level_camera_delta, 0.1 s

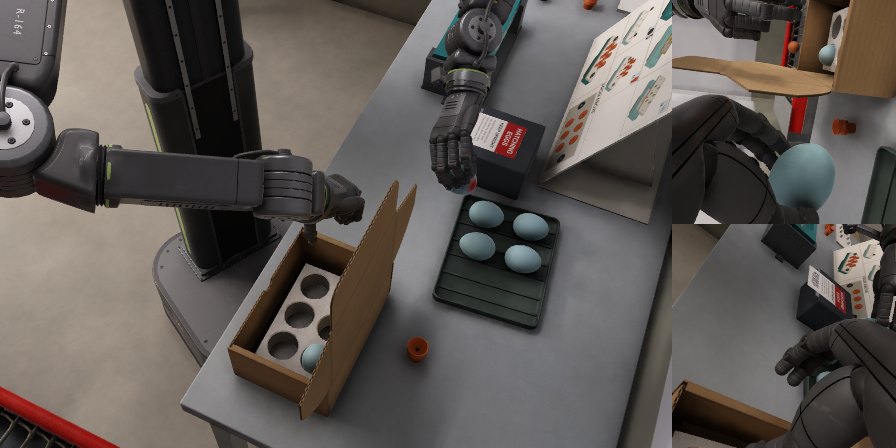R -6 828 590, -1 100 -2, 65 2 76, 54, tips 12 6 105, 20 73 105, 6 72 105, -9 34 55, -18 33 50. L 187 822 672, 33 76 -56, 67 23 70, 37, tips 12 -14 105, 18 -65 105, 4 -63 105, -10 -58 102, -23 -60 92. Base. Camera 989, 0 82 58, 100 0 0

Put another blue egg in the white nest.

R507488551521492504499t500500500i500500500m500500500r500500499l500500500 L457486539486520498485t501493499i500506499m500502499r500501500l500500500 B500500500
